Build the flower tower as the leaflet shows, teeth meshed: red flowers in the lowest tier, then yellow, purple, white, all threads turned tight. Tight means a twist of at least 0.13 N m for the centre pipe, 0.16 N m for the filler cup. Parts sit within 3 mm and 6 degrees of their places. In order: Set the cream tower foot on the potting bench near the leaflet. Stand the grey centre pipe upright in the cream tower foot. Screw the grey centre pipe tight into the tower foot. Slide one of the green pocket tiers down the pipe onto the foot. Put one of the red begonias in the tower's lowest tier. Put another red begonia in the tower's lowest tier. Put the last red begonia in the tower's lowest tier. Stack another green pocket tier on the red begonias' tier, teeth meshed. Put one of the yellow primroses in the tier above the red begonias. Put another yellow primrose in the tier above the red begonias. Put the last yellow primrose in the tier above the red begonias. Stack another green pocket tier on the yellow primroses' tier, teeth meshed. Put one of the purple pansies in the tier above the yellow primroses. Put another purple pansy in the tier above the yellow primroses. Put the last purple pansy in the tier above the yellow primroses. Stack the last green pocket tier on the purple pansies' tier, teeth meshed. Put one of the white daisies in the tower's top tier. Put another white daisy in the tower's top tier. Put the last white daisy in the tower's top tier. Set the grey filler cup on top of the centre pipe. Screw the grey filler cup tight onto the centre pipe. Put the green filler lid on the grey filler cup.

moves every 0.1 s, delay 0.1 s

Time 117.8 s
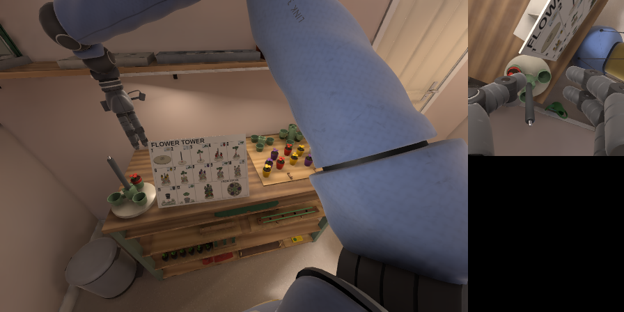C539 R414584378513599490559484421052t500462677i515537679m485536678e509467359 E475539

R549495492507508498500e541487503
R551498493506508498500e544491505
R551500494506507498500
R550500495506507498500
R551500495506507498500
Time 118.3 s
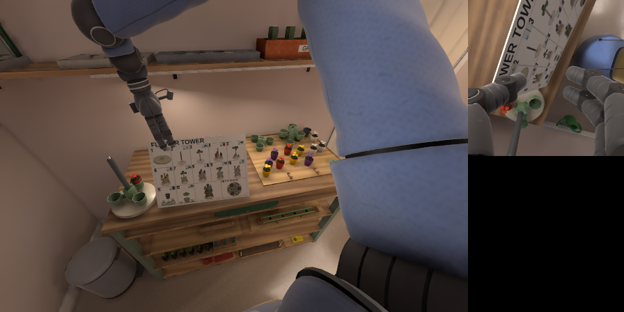C539 R443583375514599501546494411052t500462677i515537679m485536678e535461361 E475539

R551501496507507499500e542495500
R552502497507507499500e542496499
R552502498506507499500e542498499
R551504500506507499500e542501499
R550504500506507499500e542503498
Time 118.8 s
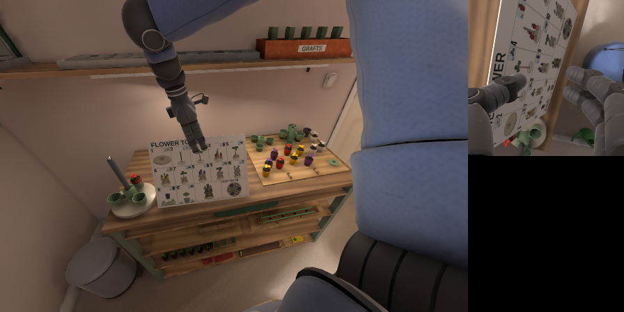C539 R469585375515598510535505406052t500462677i515537679m485536678e555459361 E475539

R550504501506507499500e543504497
R550504502506507499500e543505497
R549506503505506500500e543508497
R548508507505506500500e544511497
R546510511504505500500e543515498
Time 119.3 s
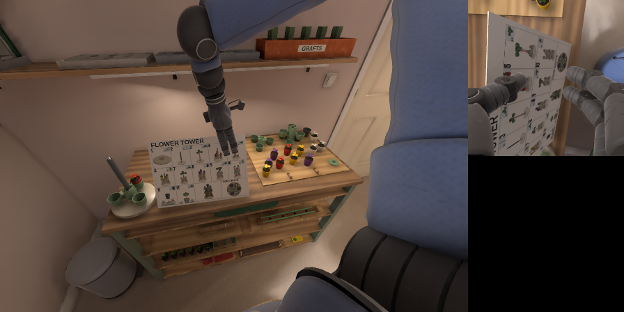C539 R500589378516597520521516404052t500462677i515537679m485536678e586463358 E475539

R543511515503504500500e543519499
R541512519503503501500e544523500
R539515523502502501500e545526500
R537517527501501502500e543530501
R535518530501500502500e542532500
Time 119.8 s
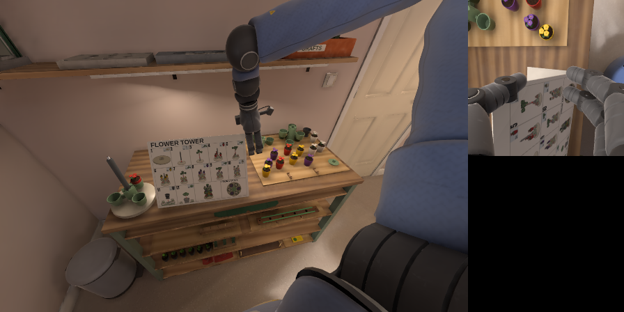C539 R522597390514597522515520403052t500462677i515537679m485536678e610475357 E475539

R534519532500500502500e540534499
R534520533500500502500e539535498
R533520534500500503500e537537497
R533519534500500503500e537541497
R534519533501499502500
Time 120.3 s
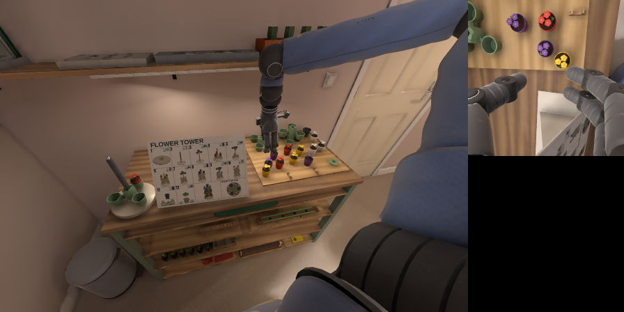C539 R539608407509598520514519403052t500462677i515537679m485536678e627490356 E475539

R535520534501499502500
R533519534501500503500
R533520534500500503500e526540495
R533520533500500503500e523540496
R534520534501500503500e520540496
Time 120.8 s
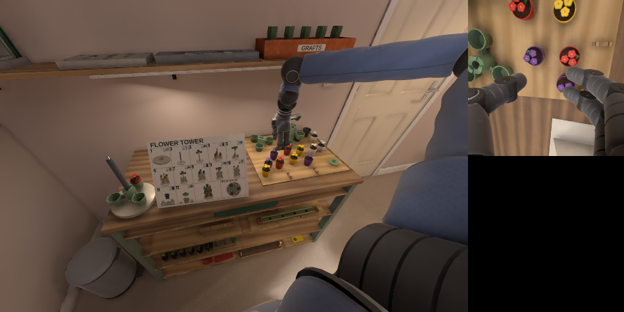C539 R558620426503598519514518403052t500462677i515537679m485536678e643510353 E475539

R534519535501499503500e516534496
R533519533500499503500
R531517531501500502500
R527515528501500502500
R520510520
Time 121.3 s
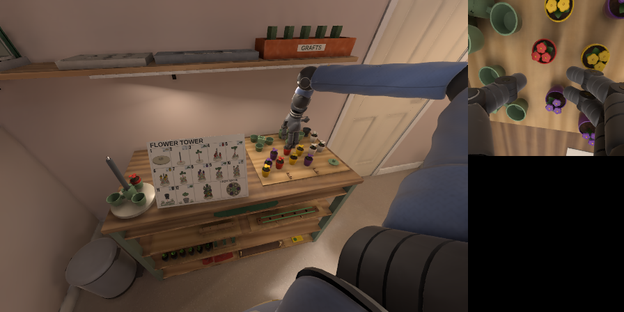C539 R577633446497598518514518403052t500462677i515537679m485536678e650526351 E475539

R511505512501500501500e503512500
R504501505e502511501
hold
R499497499
hold
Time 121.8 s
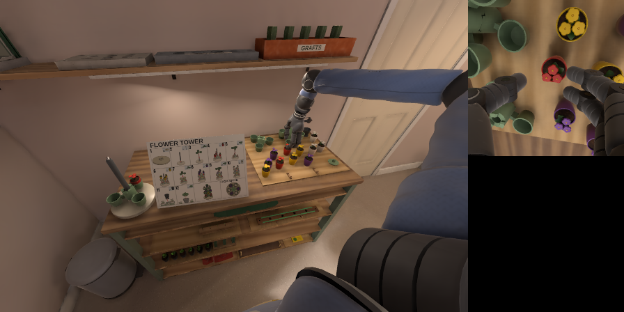C539 R581634450496598518514519403052t500462677i515537679m485536678e651530351 E475539

hold
hold
hold
R499497500
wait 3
R500502498498500499500
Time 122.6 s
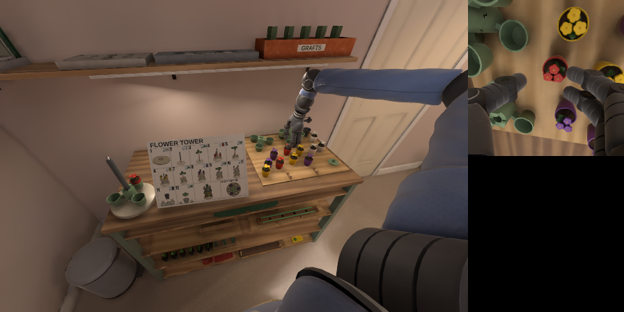C539 R580634450496598518514519403052t500462677i515537679m485536678e651530351 E475539

R501507498494500499500t500501500i500499500m500499500e489502512
R501514498490500498500t500504499i500496499m500497499
R502519498488500497500t500501500i500499500m500499500
R501516498491500498500t500501500i500499500
R501512498495501499500
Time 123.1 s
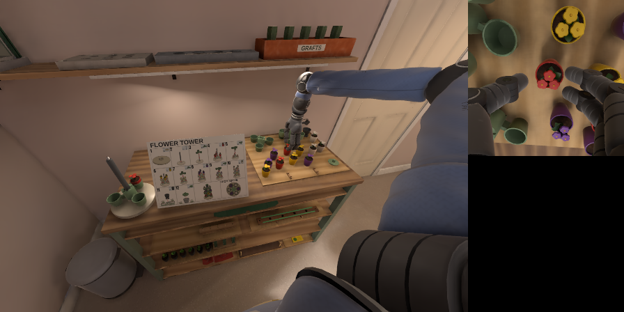C539 R581642449499600503514503401049t500464676i515535678m485535678e642529360 E475539

R501507498
R500504498
hold
hold
Rt500504500i500495500m500495500
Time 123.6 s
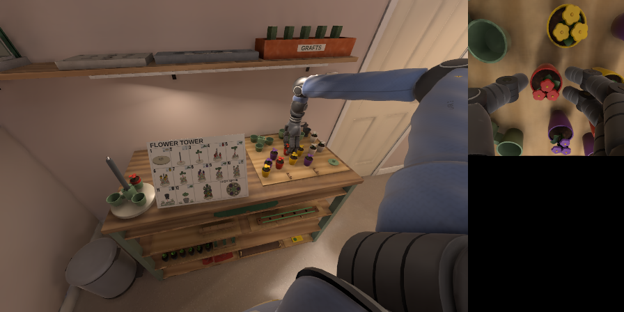C539 R582646449500600500513500401049t500464677i515535678m485535678e640529361 E475539

Rt500505500
Rt500505500i500494500m500495500
Rt500505500i500494500m500495500
Rt500505500i500494500m500495500
Rt500501500i500499500m500499500
Rt500504499i500497499m500497499
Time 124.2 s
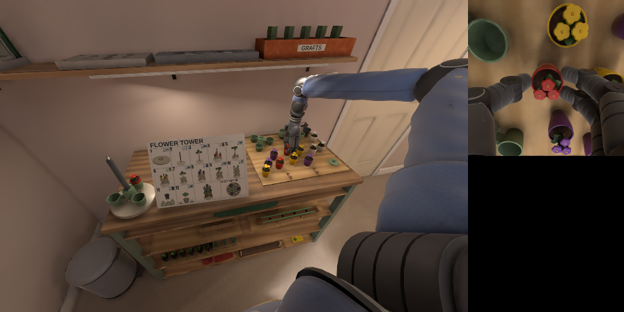C539 R582646449500600500513500401037t500469677i515529679m485529679e640529361 E475539

Rt500507498i500494498m500495498
Rt500510497i500492497m500493498
hold
Rt500510497i500492498m500493498
hold
hold
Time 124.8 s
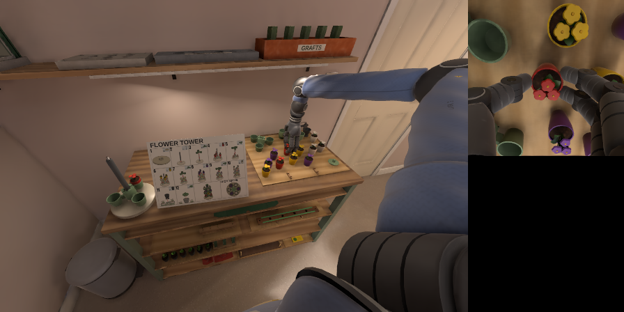C539 R582646449500600500513500401036t500470677i515528678m485528678e640529361 E475539

R498486497504500501500
R496474493508500501500
R489468482507500500500
R479468472e510495489
R473468468e502489495
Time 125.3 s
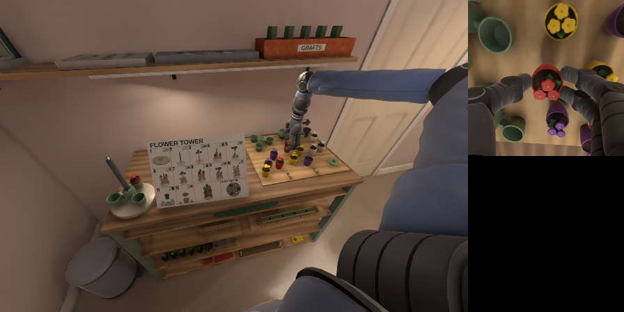C539 R579637445499600509513509401036t500470676i515528678m485528678e647530355 E475539

R472468466499500499500
R472468465499501498500
R473469465
R472468465498501499500e492479501
R472468465e488468500
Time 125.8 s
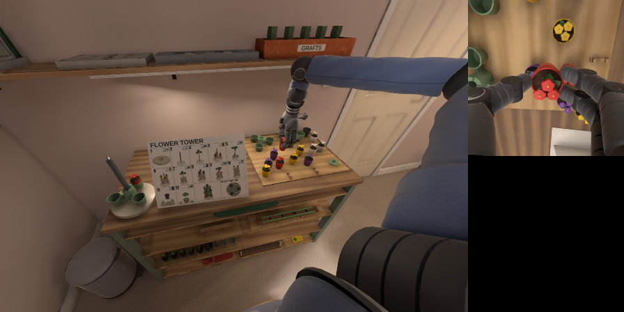C539 R563618425501599510512510401036t500470676i515528678m485528678e647521352 E475539

R471467466498500499500e487466499
R471467465498500498500e487466499
R472469466e485468500
R470471467498501499500e484471501
R467475468e480473503
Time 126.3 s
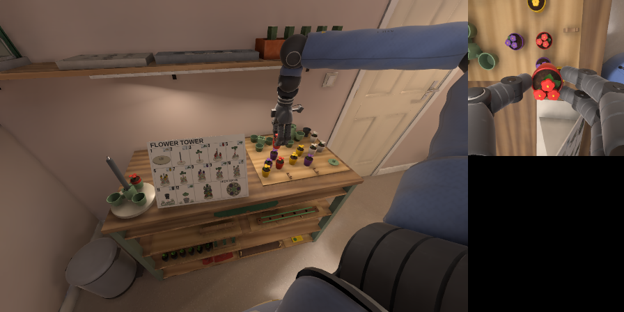C539 R549601407504600509512509401036t500470676i515528678m485528678e640502352 E475539

R464479470498500499500e475467503
R462483472498501499500e471462502
R459487473e470470505
R456491475e468479510
R454495477498501500500e465482514
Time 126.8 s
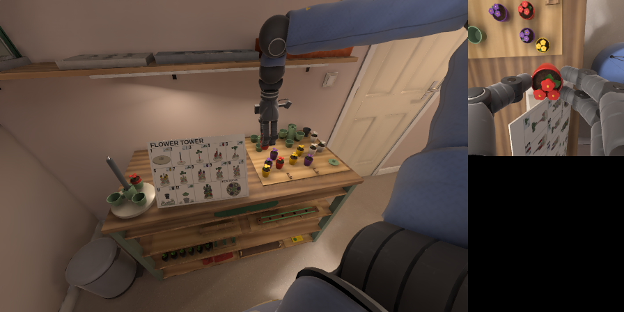C539 R528592392506600508510507401036t500470676i515528678m485528678e623483355 E475539

R452499478e461484516
R450501479e459487516
R449502480499501501500e458490516
R449502480e457491515
R449503480e455493515
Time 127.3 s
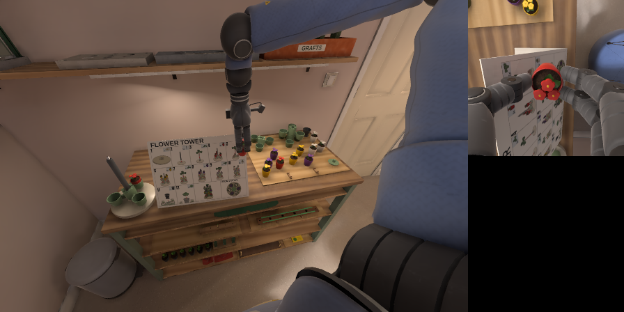C539 R505592382506600506509506401036t500470676i515528678m485528678e603475361 E475539

R450505481498500501500e454496514
R449507482498501501500e453498514
R449509482e452500513
R449511483e451503512
R450512484499501501500e451506512
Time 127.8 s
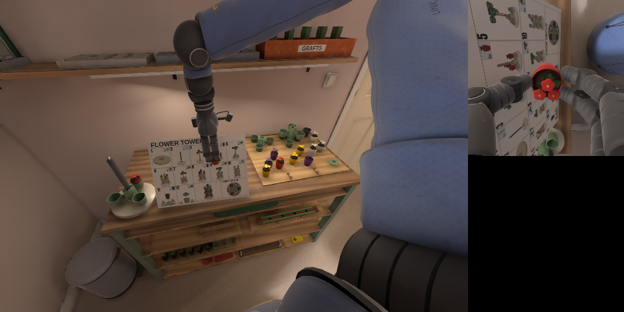C539 R475597371507600505507504400036t500470676i515528678m485528678e568471369 E475539

R450514485e450508511
R450516486e449510510
R451517486e450512508
R451517486499501501500e452520511
R450518486e452524511
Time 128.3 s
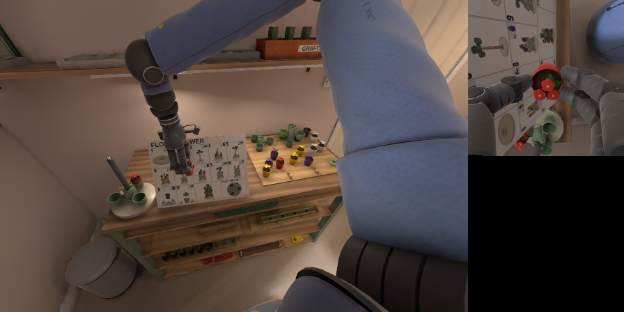C539 R451605365507600504506503400036t500470676i515528678m485528678e545474372 E475539

R452518487e452520505
R451517486500501501500e451517501
R451516486e452517498
R451517487e452518497
R452518489499501501500e454520496
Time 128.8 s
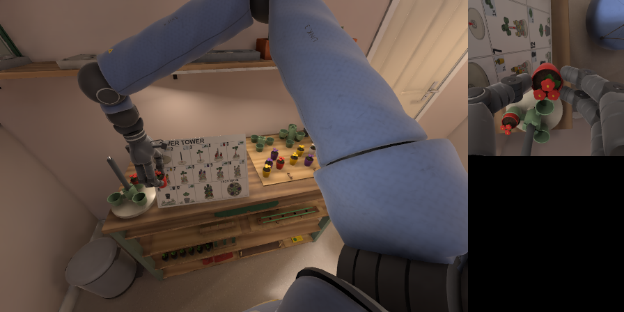C539 R422616357507600502504502400036t500470676i515528678m485528678e511485373 E475539

R453519495499502503500e463522498
R457520501499502505500e472524501
R466516504499501505500
R478510505500501504500
R489505502
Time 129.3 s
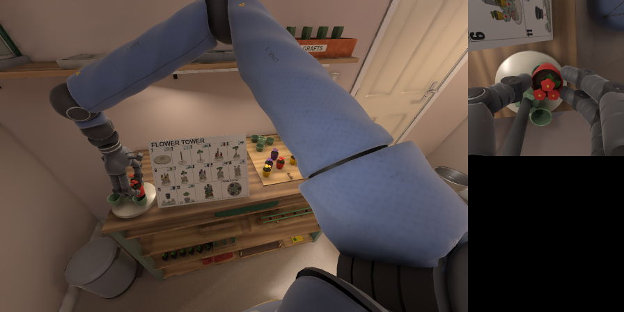C539 R400626356502600500502500400036t500470676i515528678m485528678e497495372 E475539

hold
hold
R500499500500500501500
hold
hold
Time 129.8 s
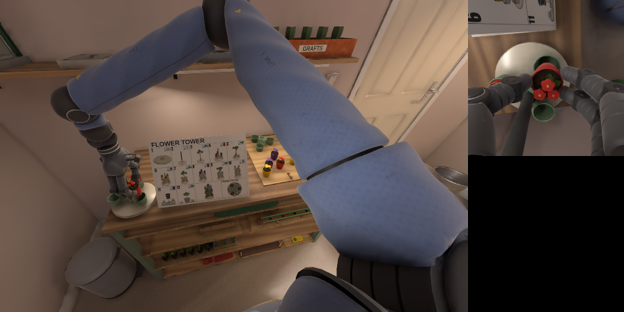C539 R398627357500600500501500400036t500470676i515528678m485528678e497496373 E475539

R499504498t500508498i500493499m500495499
R500510498t500507498i500494499
R500517499500500501500
R500521499m500496499
R501519499t500506498i500494498
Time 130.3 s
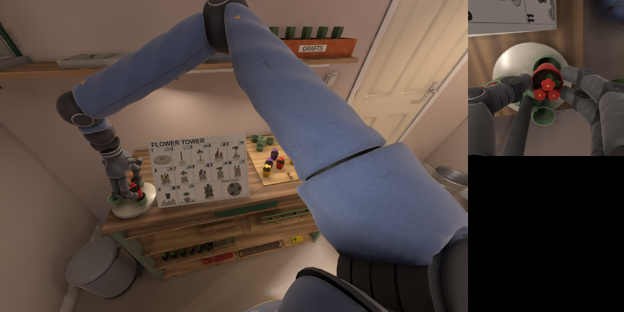C539 R398631357500600500501500400036t500470676i515529679m485529678e497499374 E475539

R500514499501500500500
R500509498
R500505498t500505499i500496499m500497499
Rt500502500i500499500m500499500
Rt500499500i500501500m500501500
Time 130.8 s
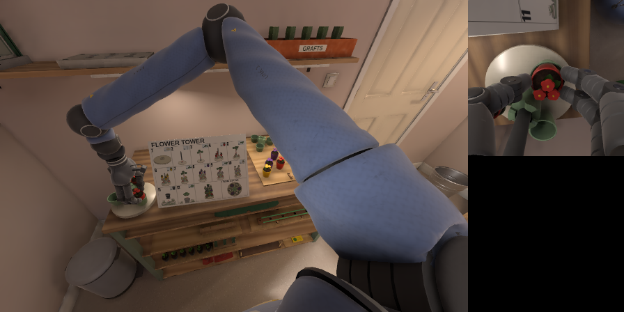C539 R398639357499600500501500400036t500470676i515528678m485529678e495504376 E475539

Rt500498500i500503500m500502500
Rt500497500i500504500m500504500
Rt500496500i500504500m500505500
Rt500496500i500505500m500506500
Rm500504500
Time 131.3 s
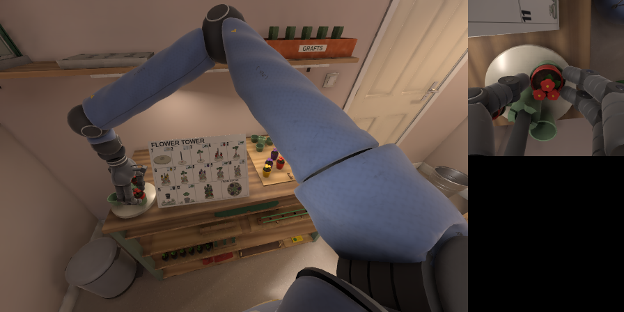C539 R398639357499600500501500400046t500465677i515533678m485533678e495504376 E475539

Rm500502500
Rt500499500
hold
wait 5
R500493498t500499500i500501500m500501500
R500486498e502491497
